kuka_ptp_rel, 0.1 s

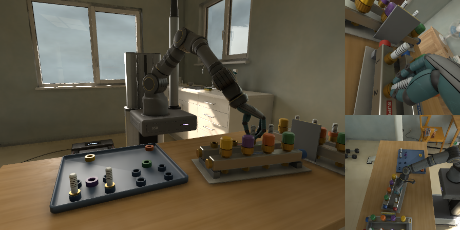R joints -37 36 -30 96 70 36 -81, 548 187 92, 0 0 -100, 71 71 1, 7, tips 13 27 104, 20 46 105, 5 47 105. Torso joints 573. Base. Camera 1050 -328 307, -90 39 -21, 39 92 0

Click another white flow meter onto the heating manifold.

PTP_REL {A1 0.04, A2 -0.01, A3 0.06, A4 0.03, A5 0.00, A6 -0.04, A7 -0.03}
GRIP(0.0)
